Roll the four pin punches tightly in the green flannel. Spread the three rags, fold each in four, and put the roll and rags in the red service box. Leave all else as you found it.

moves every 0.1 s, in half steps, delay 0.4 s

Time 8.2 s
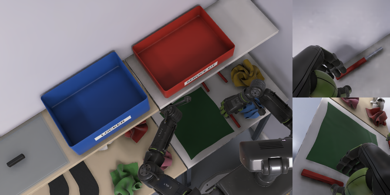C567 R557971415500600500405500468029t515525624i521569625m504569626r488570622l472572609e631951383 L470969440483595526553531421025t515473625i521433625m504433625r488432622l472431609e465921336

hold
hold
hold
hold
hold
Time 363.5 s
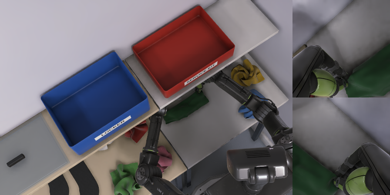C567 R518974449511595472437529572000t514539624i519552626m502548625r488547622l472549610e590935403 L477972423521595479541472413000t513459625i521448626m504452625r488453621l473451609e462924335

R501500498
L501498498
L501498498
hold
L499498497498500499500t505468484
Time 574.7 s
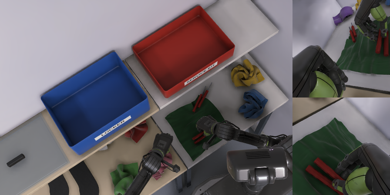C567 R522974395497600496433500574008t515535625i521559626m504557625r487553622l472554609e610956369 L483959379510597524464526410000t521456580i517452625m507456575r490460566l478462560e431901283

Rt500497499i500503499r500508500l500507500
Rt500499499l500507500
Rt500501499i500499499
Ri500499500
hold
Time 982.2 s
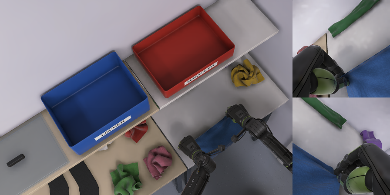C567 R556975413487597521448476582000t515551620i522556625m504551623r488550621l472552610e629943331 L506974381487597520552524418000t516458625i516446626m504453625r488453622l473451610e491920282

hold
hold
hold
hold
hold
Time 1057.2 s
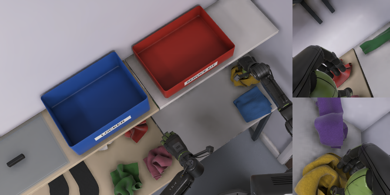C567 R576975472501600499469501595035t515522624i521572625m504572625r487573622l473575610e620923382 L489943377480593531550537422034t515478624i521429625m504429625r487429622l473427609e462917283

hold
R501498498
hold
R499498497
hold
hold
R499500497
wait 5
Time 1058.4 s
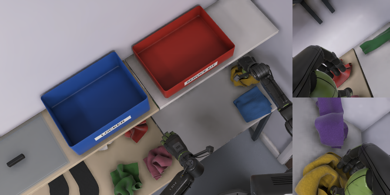C567 R575976472501600500469501595035t515522624i521572625m504572625r487573622l473575610e619923382 L489943377480593531550537422034t515478624i521429625m504429625r487429622l473427609e462917283

hold
R498502499502500501500
R496504500
R483504497500498500500
R467502493500496500500
R457502487500494500500t500500501
R452498483502494501500
R451496477502496501500
R451498473500496500500
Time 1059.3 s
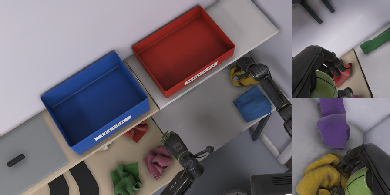C567 R573977472500600500468500595035t515522624i521572625m504572625r487573622l473575610e618923383 L489943377480593531550537422034t515478624i521429625m504429625r487429622l473427609e462917283

R450498470500494500500
R451498468
R453498469500496500500
R453498469500496500500t500500499
R453498469500496500500
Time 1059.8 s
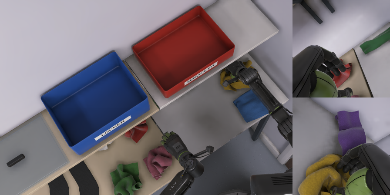C567 R559977467500600500463500593035t515522625i521572625m504572625r487573622l473575610e612925381 L489943377480593531550537422034t515478624i521429625m504429625r487429622l473427609e462917283

R453498469500494500500
R453498469
R453498469500496500500
R452498466500494500500i500500501
R455498466500494500500
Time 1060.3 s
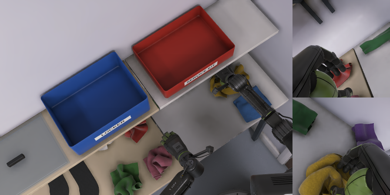C567 R548977459500600500460500592035t515522624i521572625m504572625r487573622l473575610e606927378 L489943377480593531550537422034t515478624i521429625m504429625r487429622l473427609e462917283

R459498463500496500500
R460498461500496500500i501499500
R461498460500494500500
R461498460500494500500e491500495
R462498458500494500500e496498503
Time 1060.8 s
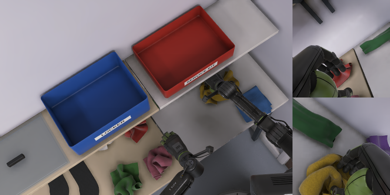C567 R534977451500600500455500589035t515522624i521572626m504572625r487573622l473575610e600928375 L489943377480593531550537422034t515478624i521429625m504429625r487429622l473427609e462917283

R465498460500494500500e492500498
R463500459500494500500
R463498459500494500500
R470498467499494502500i499501499
R479498477
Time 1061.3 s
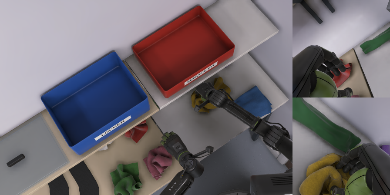C567 R522977439500600501450500587035t515522624i522571626m504572625r487573622l473575610e597930373 L489944377480593531550537422034t515478624i521429625m504429625r487429622l473427609e462917283

R489498487
hold
R503498499i500500501
Rt501502500m500499500r500495500l500495500
Rt501507499i500498500m500498500
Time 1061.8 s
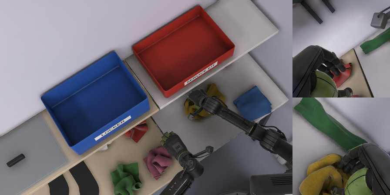C567 R514977430500600500446500584035t515522624i521572625m504572625r487573622l473575610e593931370 L489943377480593531550537422034t515478624i521429625m504429625r487429622l473427609e462917283

Rt501511498i500495499m500497499r500495500
R503498499t500507499i500497499l500497500
Rt500502500m500498500r500498500
R503498499t500498501r500498500l500498500
Rt500497501l500498500
Rm500499500r500498500
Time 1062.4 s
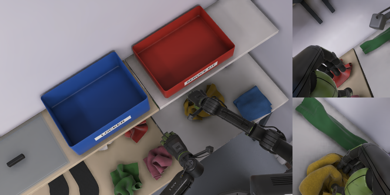C567 R514977430500600500446500584030t515526624i521571625m504571625r487568622l473570610e593931370 L489943377480593531550537422034t515478624i521429625m504429625r487429622l473427609e462917283

Rt500498501i500501501
hold
Rt500499500l500499500
Ri500499500m500499500r500499500l500498500
hold
R501490498r500501500l500501500
R501478498t500498500i500501500m500501500r500504500l500504500
R503466499t500497500m500502500r500506500l500507500
R503456499501498498500r500506500e504486518
R505454498e512482527
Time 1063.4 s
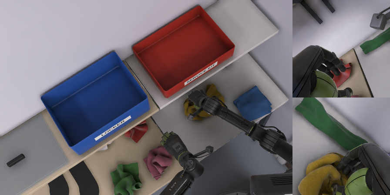C567 R514977430500600500446500584026t515527624i521569625m504568625r487564622l473565610e593931370 L489943377480593531550537422034t515478624i521429625m504429625r487429622l473427609e462917283

R512458500e514486524
R524462502
R535466503
R547472506
R560474508
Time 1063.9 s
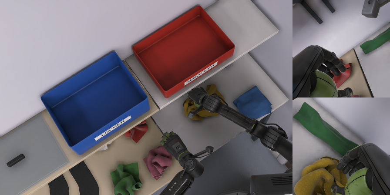C567 R515969430500600501446499584030t515524624i521570625m504569625r487570622l473572610e595929373 L489943377480593531550537422034t515478624i521429625m504429625r487429622l473427609e462917283

R566478509
R569482509
R570486510
R570490510
R570492510
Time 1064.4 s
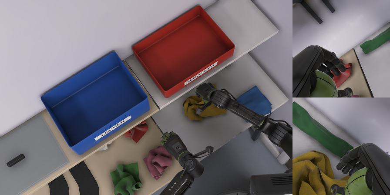C567 R525960432500600501446499584030t515524624i521570625m504570625r487571622l473572610e604929376 L489944377481593531550537422034t515478624i521429625m504429625r487429622l473427609e462917283

R570494510
R570496510
R568498510
R555498508
R541498505
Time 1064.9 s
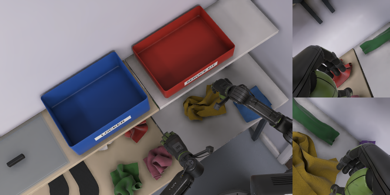C567 R544957435500600501446500584030t515524624i521570625m504570625r487571622l473572610e620929376 L489943377480593531550537422034t515478624i521429625m504429625r487429622l473427609e462917283

R522498501
hold
hold
hold
hold
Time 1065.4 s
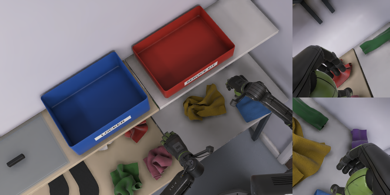C567 R560957438500600500446500584030t515524624i521570625m504570625r487571622l473572610e633928374 L489943377480593531550537422034t515478624i521429625m504429625r487429622l473427609e462917283

hold
R497496496
hold
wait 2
R496500495500494500500t500502500i500499500r500498500l500498500
R493500492500486500500t501510498i500494499m500498499
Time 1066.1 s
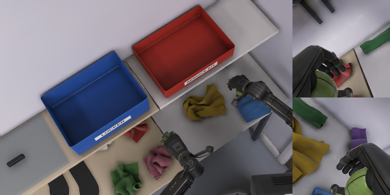C567 R561957438500600500446500584030t515524624i521570625m504570625r487571622l473572610e634928374 L489943377480593531550537422034t515478624i521429625m504429625r487429622l473427609e462917283

R490502490500476500500t500504500i500498500m500499500r500498500
R486502488500470500500t501512497i500494498m500496499
R485502485500470500500t500500501i500499500m500500501
R485502485500468500500t499495502i500502501
R484502484500468500500m500501501
